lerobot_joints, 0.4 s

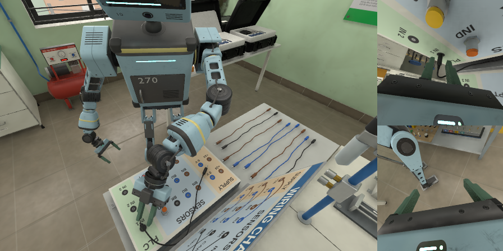R joints -6 31 -12 46 121 -53 34, 75 -374 481, 27 63 -73, 90 -44 -5, 110. L joints 102 1 -97 55 65 -44 35, 690 -66 911, 55 -32 -77, 51 86 0, 28. Torso joints 454. Base. Camera 902 30 1512, -72 12 -69, 14 99 3
{"right_j1.pos": -5.9, "right_j2.pos": 31.0, "right_j3.pos": -11.6, "right_j4.pos": 45.9, "right_j5.pos": 120.8, "right_j6.pos": -52.5, "right_j7.pos": 33.8, "right_grip.pos": 100, "left_j1.pos": 101.5, "left_j2.pos": 1.2, "left_j3.pos": -97.0, "left_j4.pos": 54.6, "left_j5.pos": 64.9, "left_j6.pos": -44.0, "left_j7.pos": 34.8, "left_grip.pos": 26, "t1.pos": 453.6, "forward.pos": 0.0, "left.pos": 0.0, "turn_left.pos": 0.0}

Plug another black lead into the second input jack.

{"right_j1.pos": -6.0, "right_j2.pos": 31.1, "right_j3.pos": -11.6, "right_j4.pos": 46.3, "right_j5.pos": 120.8, "right_j6.pos": -52.3, "right_j7.pos": 34.0, "right_grip.pos": 100, "left_j1.pos": 105.9, "left_j2.pos": 19.6, "left_j3.pos": -93.6, "left_j4.pos": 84.2, "left_j5.pos": 61.0, "left_j6.pos": -51.4, "left_j7.pos": 58.4, "left_grip.pos": 36, "t1.pos": 453.1, "forward.pos": 0.0, "left.pos": 0.1, "turn_left.pos": 0.0}
